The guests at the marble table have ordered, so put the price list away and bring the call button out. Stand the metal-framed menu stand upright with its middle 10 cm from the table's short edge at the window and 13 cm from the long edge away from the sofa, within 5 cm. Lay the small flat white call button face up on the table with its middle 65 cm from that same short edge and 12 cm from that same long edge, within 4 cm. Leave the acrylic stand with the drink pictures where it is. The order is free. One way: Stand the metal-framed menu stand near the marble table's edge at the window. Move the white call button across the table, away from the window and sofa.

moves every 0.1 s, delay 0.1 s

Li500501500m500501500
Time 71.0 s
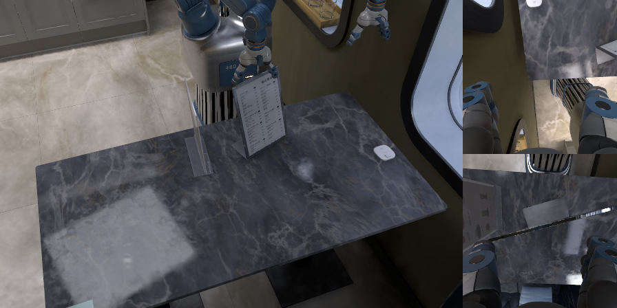C547 R522732565500600500594500534115t500428616i515570617m485570617e466646609 L626720605500600500406500466115t500572616i515429617m485429617e585643667

R497495504 L494500499t500495500i500506500m500506500
R493487510 L486500497499501500500t500488500i500512500m500512500
R483482518 L475500494498505498500t500488500i500511500m500511500
R471481525 L465500492497510497500t500490499i500511499m500511499
R462486528 L461500491496513496500t500490499i500511499m500511499
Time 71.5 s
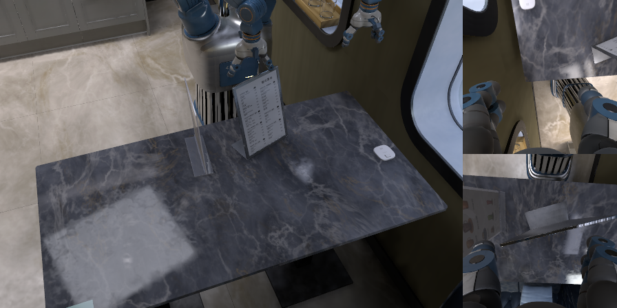C547 R516727571500600500594500534115t500428616i515570617m485570617e462642613 L618720603502600498404501471098t500561616i515441618m485441618e582641668

R457494528 L460501490496515496500t500489500i500511500m500511500
R454499527 L460501490496516495500t500488500i500512500m500512500
R453500526 L461501490496516494500t500488500i500512500m500512500
R451500524 L461501490496515494500t500488500i500512500m500512500
R450501521 L460501490496515495500t500488500i500512500m500512500
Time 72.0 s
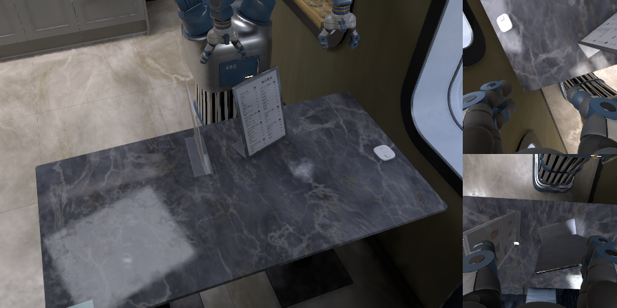C547 R491724586500600500594500534115t500428616i515570617m485570617e444632630 L596721597510599489400510500067t500546616i515456617m485456617e575636672

R450502518 L461501490496515494500t500488500i500511500m500511500
R449503514 L461502490497515494500t500496499i500503499m500503499
R448503512 L460502490497516493500t500488496i500510497m500510497
R447504510 L461501490497515493500t500498500i500502500m500502500
R448504508 L461501490498515493500t500491498i500507499m500507499
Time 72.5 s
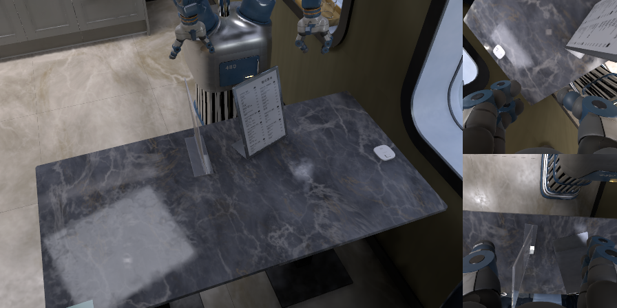C547 R463726594501600500594500534115t500428616i515570617m485570617e432629649 L574722591517596479407523528041t500532615i515469616m485469616e569633671

R451504506 L461501490498515492500t500501501i500500501m500500501
R460503503 L461502490498515492500t500496499i500504499m500504499
R470502502 L461502489498514492500t500503501i500499501m500499501
R483501501 L461502489498514491500
R494500500 L461501490499514491500i500498501m500498501
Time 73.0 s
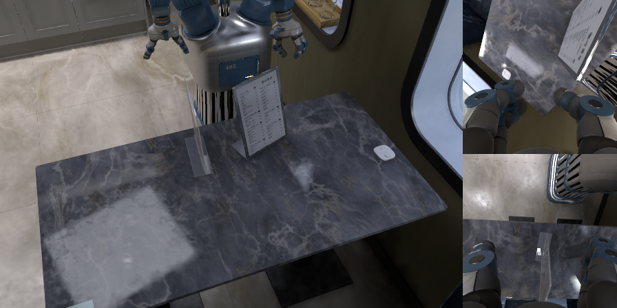C547 R441728596500600500594500534115t500428616i515570617m485570617e428629658 L552723585525592469423538551036t500530615i515471617m485471617e561632665

R499500500 L460502490499514491500e483504483
L460504490499514491500
L460507490500511492500
L459509489500507495500
L466512491
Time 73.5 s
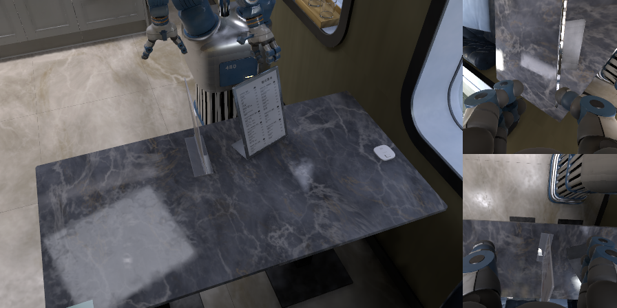C547 R440728596500600500594500534115t500428616i515570617m485570617e428629658 L529725579531587462444549567039t500532615i515470617m485470617e550635655

L479513495
L490510498
L497504499
hold
hold
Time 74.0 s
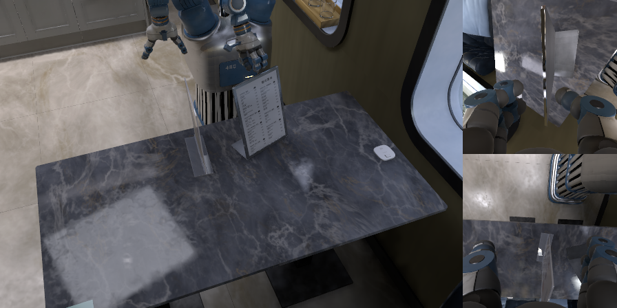C547 R440728596500600500594500534115t500428616i515570617m485570617e428629658 L521730577531587461445550567039t500532615i515470617m485470617e542638648

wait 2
L502508499t500498500i500503500m500503500
L504518496t500492500i500509500m500509500
L505527493t500489500i500512500m500512500
L506532492t500489500i500511500m500511500
L505527494t500495498i500505498m500505498
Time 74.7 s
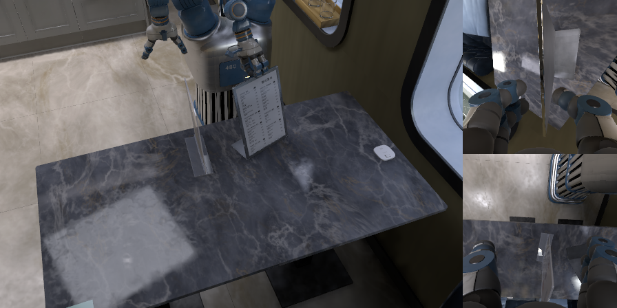C547 R440728596500600500594500534115t500428616i515570617m485570617e428629658 L523737575531587461445550567028t500526616i515475618m485475618e541641644

L503519496t500499500i500502499m500502499
L502509498t500499500i500502500m500502500
Lt500491496i500508497m500508497
Lt500500501i500501501m500501501
Lt500498499i500502499m500502499
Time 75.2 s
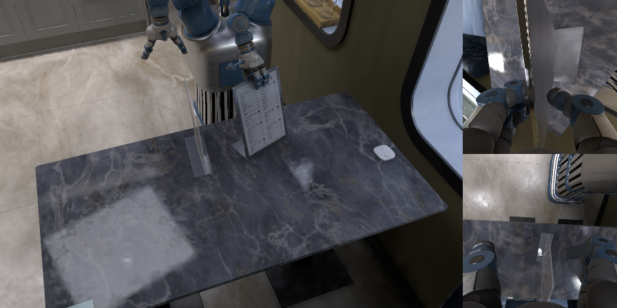C547 R440728596500600500594500534115t500428616i515570617m485570617e428629658 L524746573531587461445550567015t500520615i515482617m485482617e539645640

Lt500492496i500507496m500507496
Lt500501500i500500501m500500501
Lt500497499i500503499m500503499
Lt500506503i500500502m500500502
L500500500i500503504m500503504
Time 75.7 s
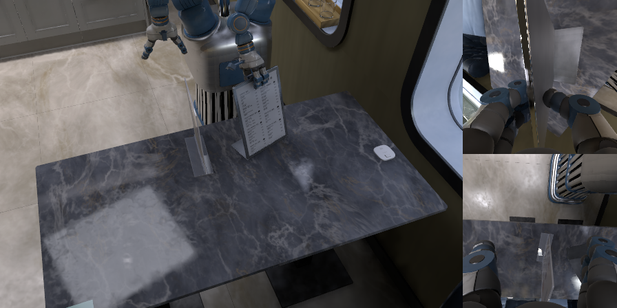C547 R440728596500600500594500534115t500428616i515570617m485570617e428629658 L524746573531587461445550567007t500516613i515486616m485486616e539645640

hold
Li500506502m500506502
Li500507499m500507499
hold
Lt500491496i500509495m500509495
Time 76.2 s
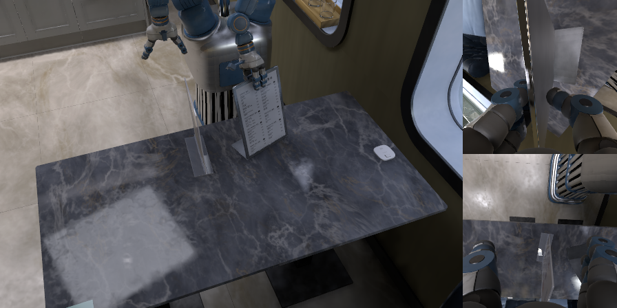C547 R440728596500600500594500534115t500428616i515570617m485570617e428629658 L524746573531587461445550567008t500520615i515489620m485489620e539645640

Lt500484490i500514490m500514490
Lt500480485i500518486m500518486
Lt500484487i500515488m500516488
Lt500484488i500515489m500516489
Lt500485489
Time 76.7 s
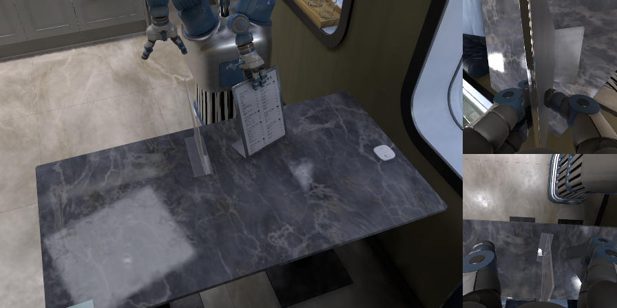C547 R440728596500600500594500534115t500428616i515570617m485570617e428629658 L525747573531587461445549567000t500515613i515495617m485495617e539645639

hold
hold
hold
L501497500
L503494497
L505489494
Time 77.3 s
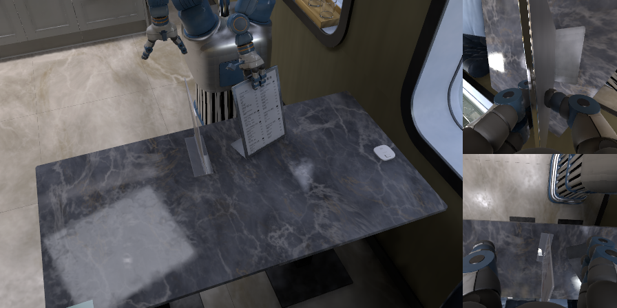C547 R440728596500600500594500534115t500428616i515570617m485570617e428629658 L524747573531587461445550568000t500515613i515496617m485495618e539645639

L508484490
L508480490
L507483492
L505489495
L502494498
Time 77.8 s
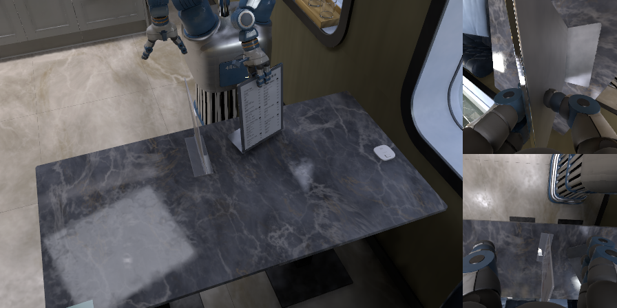C547 R440728596500600500594500534115t500428616i515570617m485570617e428629658 L528740568531587462445549568000t500515613i515495617m485495618e543644641

hold
hold
hold
hold
L508497504499499499500
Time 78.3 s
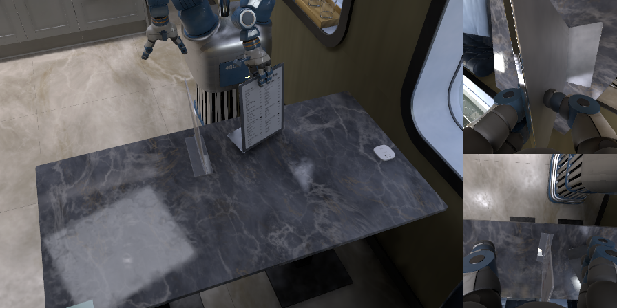C547 R440728596500600500594500534115t500428616i515570617m485570617e428629658 L529739567531587462445549568000t500515613i515495618m485495618e544644641

L516497509499498499500
L526497514499493500500
L534498517500488500500
L538498518500485500500
L540498518500483500500e515496508
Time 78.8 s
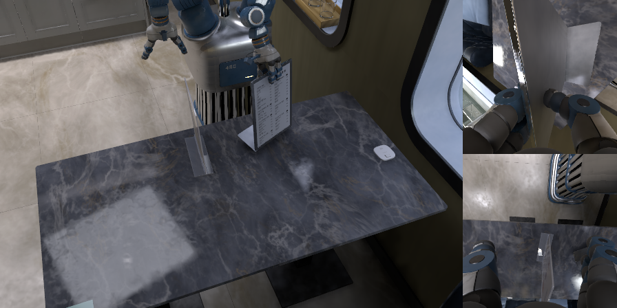C547 R440728596500600500594500534115t500428616i515570617m485570617e428629658 L540739573535587464439550561000t500515613i515495618m485495618e547642645

L540497519500482500500
L540497520500482499500
L540497519500482499500
L541497519500482500500
L540498519500482500500
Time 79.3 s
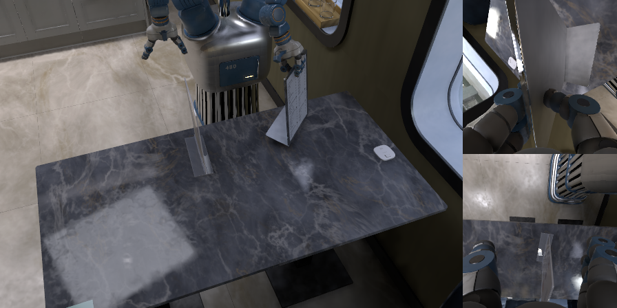C547 R440728596500600500594500534115t500428616i515570617m485570617e428629658 L563739583545587478422550538000t500515613i515495618m485495618e555639649

L540498519500482499500
L540497519500482499500
L540496519500482500500
L540497519500482500500t500485490i500517488m500517488
L541498519500482499500
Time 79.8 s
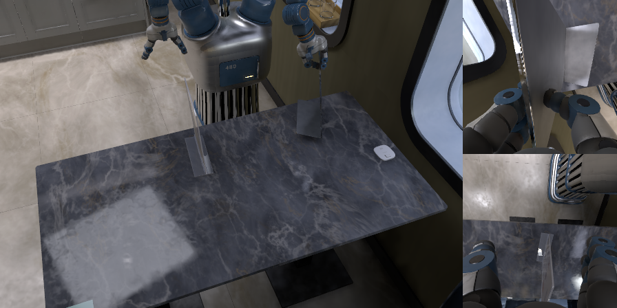C547 R440728596500600500594500534115t500428616i515570617m485570617e428629658 L586739593549587495414550509000t500515613i515495617m485495618e562639653

L540497518500482499500
L540497518500483500500
L541497519500483500500
L541497519500484499500
L541498519500488499500e517506505
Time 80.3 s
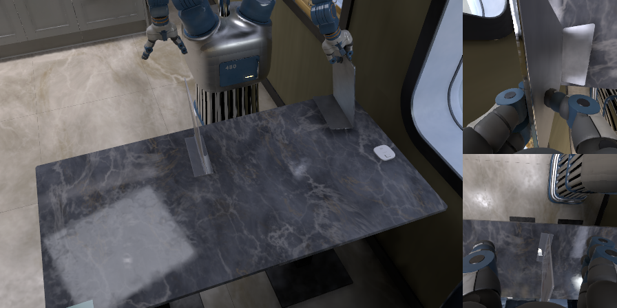C547 R440728596500600500594500534115t500428616i515570617m485570617e428629658 L609739603548587512416550479000t500515613i515496618m485496618e570641655

L539500519500494499500
L532503516
L522506510
L507508504
L495509499
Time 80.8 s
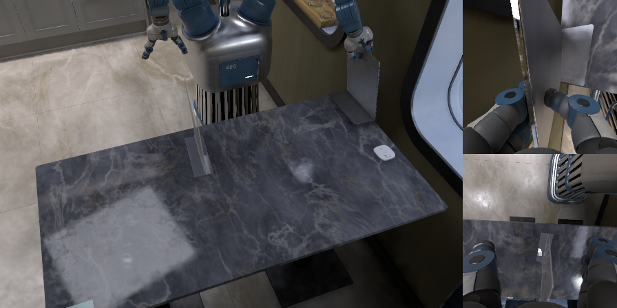C547 R440728596500600500594500534115t500428616i515570617m485570617e428629658 L628741612547587518419550470000t500516613i515495618m485496618e577644656

L487506496
L483502495
L482501495500499500500
L482502494
L483502494
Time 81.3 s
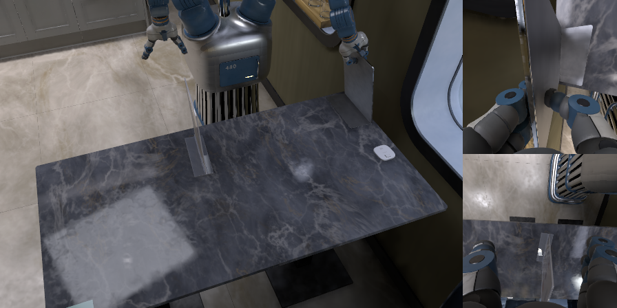C547 R440728596500600500594500534115t500428616i515570617m485570617e428629658 L622745610547586518419550469000t500516613i515496617m485496618e575645653

L485502495
L491500497
hold
hold
L500500501t500488492i500512492m500513491
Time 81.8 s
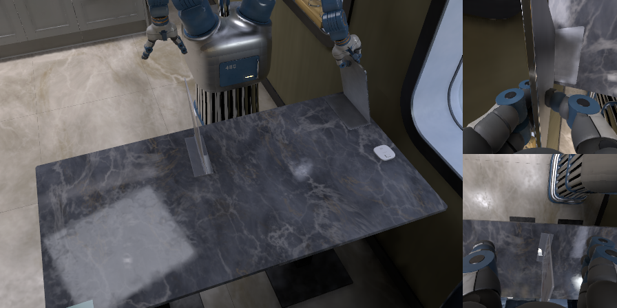C547 R440728596500600500594500534115t500428616i515570617m485570617e428629658 L617747608547586518419550469000t500516614i515496617m485496618e573646651

Lt500496497i500504497m500505497
L499499500t500501500i500499499m500499499
Lt500501500i500497497m500496499
Lt500502500i500496498m500496497
Lt500502500i500497497m500495499
Lt500507500i500491499m500491498
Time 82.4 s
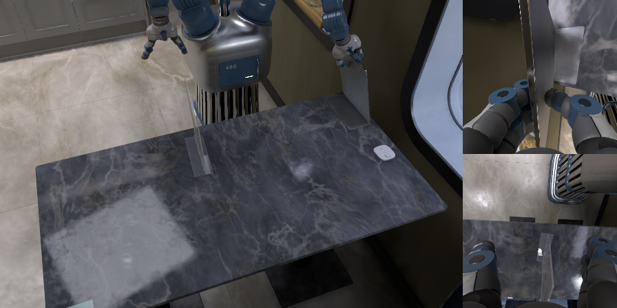C547 R440728596500600500594500534115t500428616i515570617m485570617e428629658 L617746608547586518419550469003t500518614i515492616m485492617e573646651

Lt500513501i500480500m500481499
Lt500518502i500477501m500477501
L500498501t500521502i500475502m500479502
L499491501t500521501i500477502m500477502
L497481500t500521500i500478501m500478501
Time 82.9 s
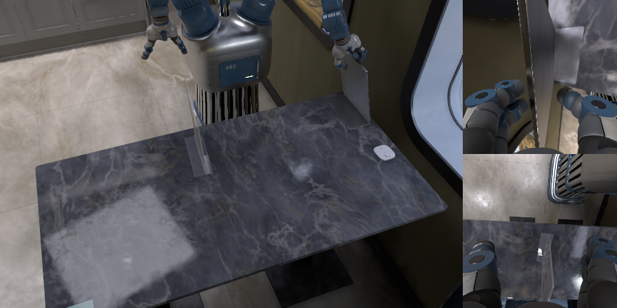C547 R440728596500600500594500534115t500428616i515570617m485570617e428629658 L616746608547586518419550469045t500537616i515469617m485470617e573645651

L495468498t500521500i500479500m500477500
L495459496t500520500i500479500m500478500
L500460487499500500500i500483500m500481499
L506467475498499500500t500509499i500488499m500488499
L512482464495496498500t500503499
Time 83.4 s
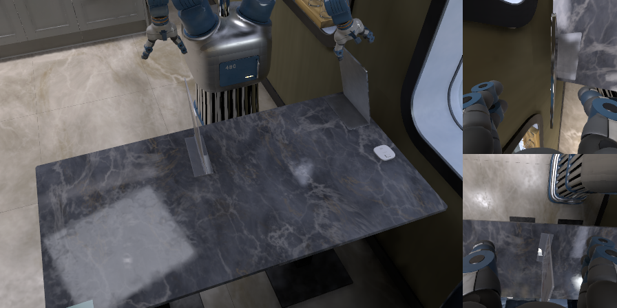C547 R440728597500600500594500534115t500428616i515570617m485570617e428629658 L615727604547587517419550468101t500564616i515441618m485440618e571640658

L517497457490494495500
L519505456487493494500i500498500
L519508457485492494500
L519513459485492495500
L520519461485492495500e506527476
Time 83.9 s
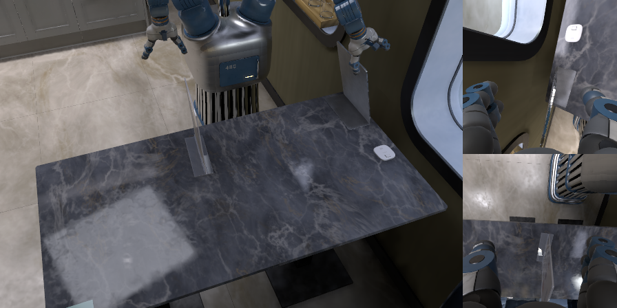C547 R440728596500600500594500534115t500428616i515570617m485570617e428629658 L625727581553585505429547448107t500565616i515436617m485437617e571649646

L520525465484492495500
L519530468484493496500
L518534472484493497500
L517538475484493497500
L516540477483493497500
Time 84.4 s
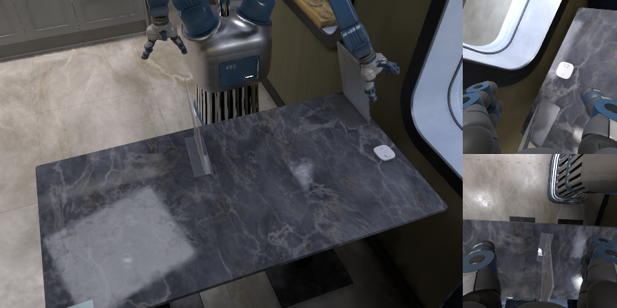C547 R440728596500600500594500534115t500428616i515570617m485570617e428629658 L635743563559580490441534426107t500565616i515436617m485437617e574665633

L516541480483493498500
L515540482485494499500
L514537483487495499500
L510528487491497499500
L507519492
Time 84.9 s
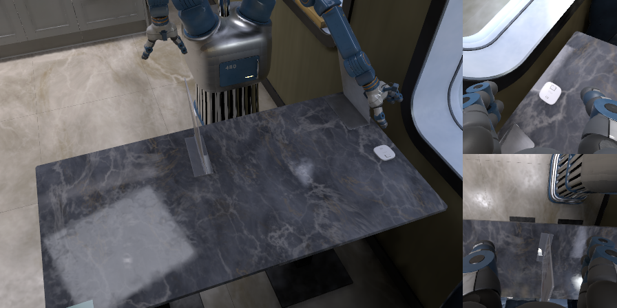C547 R440728596500600500594500534115t500428616i515570617m485570617e428629658 L643764552563574477452514414107t500565616i515436617m485437617e575684624

L504510496498500500500
hold
hold
hold
hold
R500504500e500504500 L500503501e501503501
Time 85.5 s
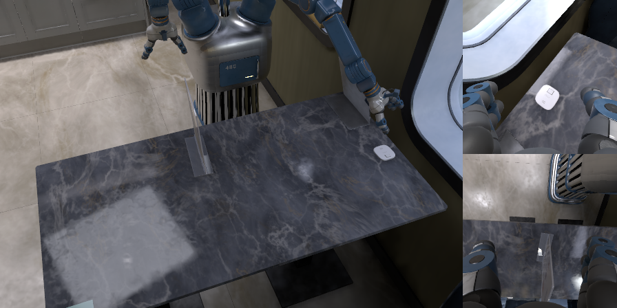C547 R440728596500600500594500534115t500428616i515570617m485570617e428629658 L645767550563573475452512413107t500565616i515436617m485437617e576691623

R500510500e500510500 L500510501e501509501
R500517501e500517500 L499518501e501517500
R500522501e500520499 L499523500e500522500
R500525500e500521497 L500526500e500525499
R500523500e500520498 L500522500e500522499
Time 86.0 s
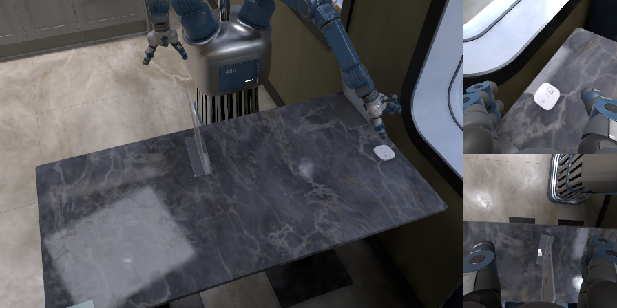C547 R440736597500600500594500534115t500428616i515570617m485570617e428635658 L645775550563573475452512413107t500565616i515436617m485437617e576698623

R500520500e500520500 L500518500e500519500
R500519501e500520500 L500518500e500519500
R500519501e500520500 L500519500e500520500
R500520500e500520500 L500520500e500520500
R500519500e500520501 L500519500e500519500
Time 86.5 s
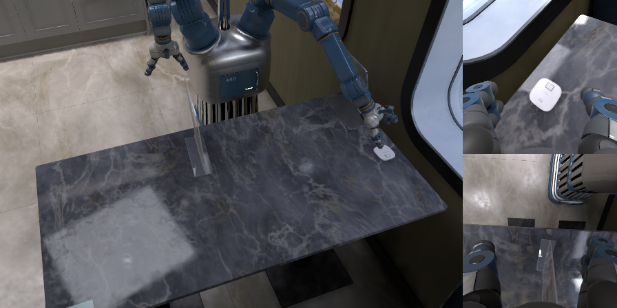C547 R440748596500600500594500534115t500428616i515570617m485570617e428646657 L645787550563573475452512413107t500565616i515436617m485437617e576710623

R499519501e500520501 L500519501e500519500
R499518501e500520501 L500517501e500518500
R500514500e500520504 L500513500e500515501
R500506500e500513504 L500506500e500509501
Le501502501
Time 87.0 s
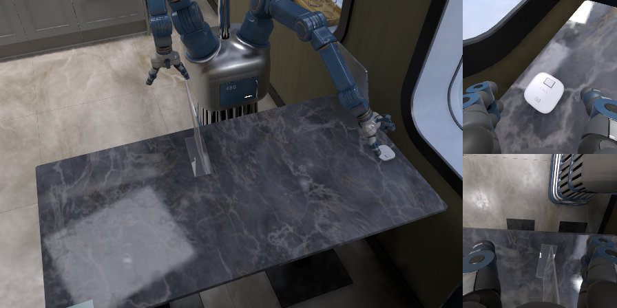C547 R440758596500600500594500534115t500428616i515570617m485570617e428658658 L645797550563573475452512413107t500565616i515436617m485437617e576720623

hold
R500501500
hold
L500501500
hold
